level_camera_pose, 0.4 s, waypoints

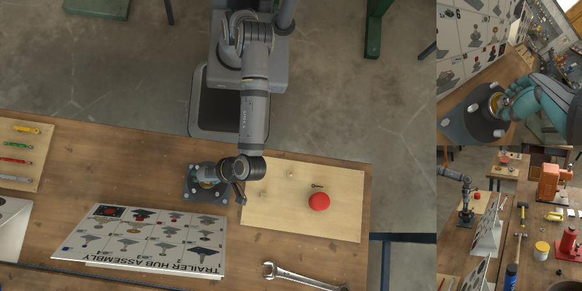R -24 1049 148, 0 100 0, -100 0 10, 33, tips 12 16 104, 18 62 105, 4 62 105. Base. Camera 1172, 1 97 23, 100 -1 0
R494762287500600500400500510033t500500500i500500500m500500500 B500500500

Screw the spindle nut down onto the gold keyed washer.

R495762287500600500440500420033
